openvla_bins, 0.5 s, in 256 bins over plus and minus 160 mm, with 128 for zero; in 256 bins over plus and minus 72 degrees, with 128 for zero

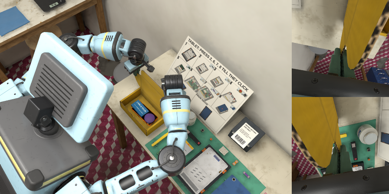R 125 64 1233, 7 57 82, 78 -54 32, 3. L -49 -121 1339, -5 41 91, -79 54 -29, 3. Base. Camera 1261, 0 -50 -86

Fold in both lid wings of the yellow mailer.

124 130 127 128 134 138 0 125 131 126 128 123 118 0 128 128 128
